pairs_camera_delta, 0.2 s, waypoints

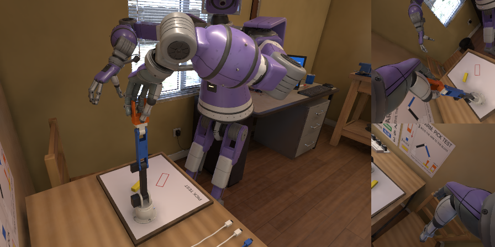R -319 -104 944, -4 90 43, -67 30 -68, 96, tips 15 -12 123, 21 106 124, 4 106 125, -13 107 122. L -113 -24 569, -30 91 29, 51 41 -76, 18, tips 16 -29 124, 21 -62 126, 4 -61 126, -12 -55 122. Base. Camera 574, 4 -90 -44

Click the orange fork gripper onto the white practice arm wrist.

R: position x=+0 y=+1 z=+0 rotation rx=+0.0 ry=+0.0 rz=-0.1 | L: position x=+0 y=+0 z=+1 rotation rx=+0.1 ry=+0.1 rz=-0.2 grip=+3 thumb thumb_x=+0 thumb_y=+1 thumb_z=+0 index index_x=+0 index_y=-2 index_z=+0 middle middle_x=+0 middle_y=-3 middle_z=-1 ring ring_x=+0 ring_y=-4 ring_z=+0
